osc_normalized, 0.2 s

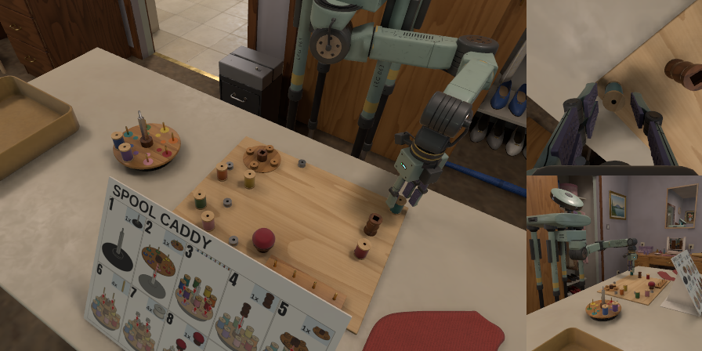R 517 347 59, 0 0 -100, 78 -63 0, 43. Base. Camera 1168 325 709, -60 -32 -73, -52 85 5

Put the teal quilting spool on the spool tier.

[0.001, 0.000, -0.045, 0.000, 0.000, 0.000, 0.28, 0.000, 0.000, 0.000]
